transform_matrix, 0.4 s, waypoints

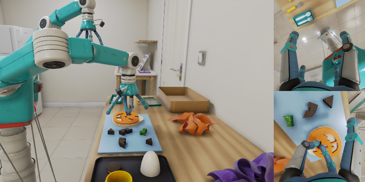R 502 -417 69, 0 0 -100, 2 100 0, 5, tips 0 -9 123, 87 0 116, 0 10 124, -87 0 116. L 416 -51 344, 0 0 -100, 0 -100 0, 126, tips 0 73 123, 73 0 123, 0 -73 123, -73 0 123. Base. Camera 229 -1073 332, 42 88 -24, 90 -43 2
right matrix: -1.000 0.016 -0.001 0.502 0.016 1.000 0.000 -0.417 0.001 0.000 -1.000 0.069; gripper: 0.005; thumb: 0.000 -0.009 0.123; index: 0.087 0.000 0.116; middle: 0.000 0.010 0.124; ring: -0.087 0.000 0.116
left matrix: 1.000 0.000 -0.001 0.416 0.000 -1.000 -0.001 -0.051 -0.001 0.001 -1.000 0.344; gripper: 0.126; thumb: 0.000 0.073 0.123; index: 0.073 0.000 0.123; middle: 0.000 -0.073 0.123; ring: -0.073 0.000 0.123
base: 0.000 0.000 0.000

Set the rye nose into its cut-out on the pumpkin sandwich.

right matrix: -0.819 -0.574 0.002 0.507 -0.573 0.819 -0.008 -0.387 0.004 -0.008 -1.000 0.065; gripper: 0.000; thumb: 0.000 -0.005 0.121; index: 0.086 0.000 0.116; middle: 0.000 0.003 0.120; ring: -0.086 0.000 0.116
left matrix: 1.000 0.000 0.000 0.416 0.000 -1.000 -0.001 -0.051 0.000 0.001 -1.000 0.344
